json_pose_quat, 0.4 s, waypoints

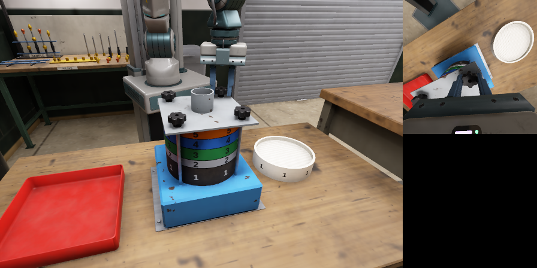R 496 -23 270, 0 0 -100, 66 75 0, 33. Base. Camera 943 -386 461, -72 48 -50, 55 83 1
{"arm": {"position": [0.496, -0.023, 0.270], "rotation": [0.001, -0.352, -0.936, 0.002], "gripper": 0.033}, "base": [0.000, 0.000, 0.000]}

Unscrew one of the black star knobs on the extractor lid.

{"arm": {"position": [0.495, -0.021, 0.270], "rotation": [0.001, -0.256, -0.967, 0.002], "gripper": 0.023}}
